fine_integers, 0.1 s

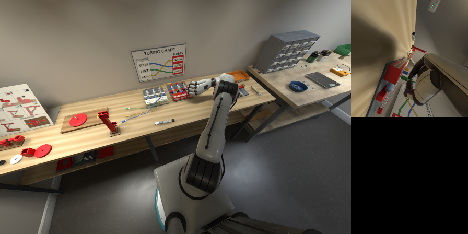R 701 -260 939, 81 51 -30, -53 85 0, 0, tips 24 56 153, 27 78 155, 9 63 90, -15 60 80, -31 59 73. Base. Camera 10 127 1589, 55 -22 -81, -37 -93 0
70080,-26001,93875,-5248,18180,3836,0,2407,5591,15317,2677,7767,15544,919,6297,8979,-1451,5983,8005,-3095,5891,7295,0,0,0

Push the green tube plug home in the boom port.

69845,-26272,92987,-5254,18182,3843,0,2611,6653,14817,2877,6567,14944,918,6391,8951,-1499,6123,7952,-3013,5869,7300,0,-8,2
